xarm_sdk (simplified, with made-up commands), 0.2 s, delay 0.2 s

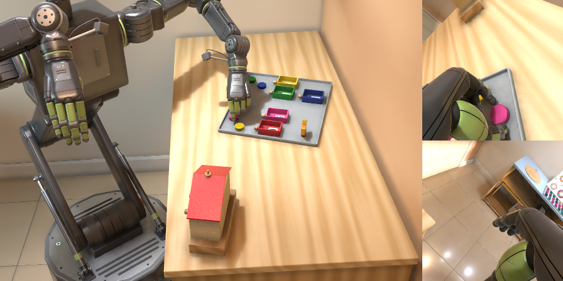R 472 -160 360, 0 0 -100, 94 -34 0, 96, tips 15 -12 123, 21 106 124, 4 106 125, -13 107 122, -28 104 102. L 274 413 27, 0 0 -100, -79 62 1, 18, tips 15 -24 125, 15 -70 126, 6 -44 74, -10 -40 66, -22 -39 60. Base. Camera 1395 -447 1000, -66 45 -61, 59 81 -4
right.set_servo_cartesian([471.6, -160.0, 360.5, -179.8, 0.1, 70.2])
right.set_gripper_position(850)
right.move_thumb(15.0, -12.0, 123.1)
right.move_index(21.1, 105.6, 124.2)
right.move_middle(4.0, 106.3, 125.3)
right.move_ring(-12.5, 106.7, 121.6)
right.move_little(-28.1, 104.4, 102.2)
left.set_servo_cartesian([274.0, 412.7, 26.7, 179.7, -0.1, -128.0])
left.set_gripper_position(160)
left.move_thumb(15.4, -23.9, 124.7)
left.move_index(15.0, -70.4, 125.8)
left.move_middle(6.3, -43.6, 74.2)
left.move_ring(-9.9, -40.3, 66.3)
left.move_little(-21.6, -39.1, 59.8)
base.move(0.0, 0.0, 0.0)

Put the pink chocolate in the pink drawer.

right.set_servo_cartesian([471.6, -160.0, 360.5, -179.7, 0.1, 70.2])
left.set_servo_cartesian([273.9, 412.0, 20.1, 179.7, 0.0, -128.1])
left.set_gripper_position(0)
left.move_thumb(15.7, -34.4, 122.3)
left.move_index(15.9, -59.0, 123.4)
left.move_middle(6.3, -43.6, 72.2)
left.move_ring(-9.9, -40.3, 64.3)
left.move_little(-20.6, -39.1, 57.8)
